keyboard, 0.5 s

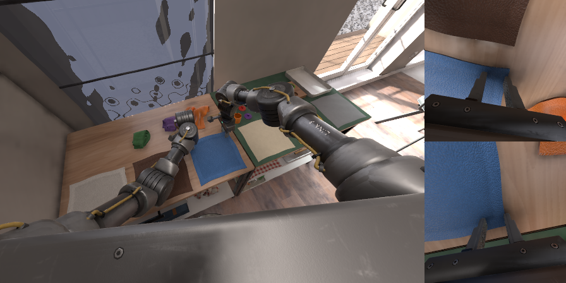R 73 703 511, 0 100 0, -37 0 93, 34. L -115 704 432, 0 100 0, -37 0 93, 33. Base. Head -6 57. Camera 1445, 0 84 54, 100 0 0

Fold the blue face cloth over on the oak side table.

R> f2 s1 L> f1
